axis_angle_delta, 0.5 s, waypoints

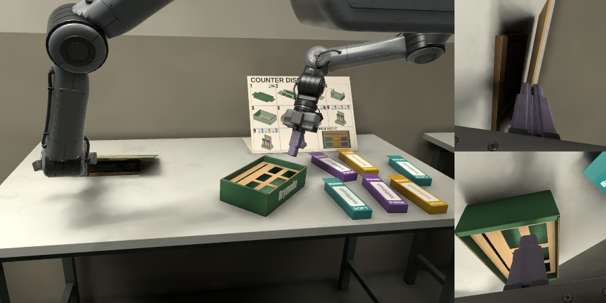R 348 4 103, -31 30 -90, -71 -71 1, 0. L 428 606 77, 94 -5 -34, 34 -2 94, 2. Base. Camera -641 396 481, 92 -18 -34, -18 -98 3

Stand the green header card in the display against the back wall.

right position: 0.0 0.0 0.0
left position: -0.1 0.0 3.0; rotation: -0.18 -0.69 -0.70 0.2; gripper: 0.3
base: 0.0 0.0 0.0
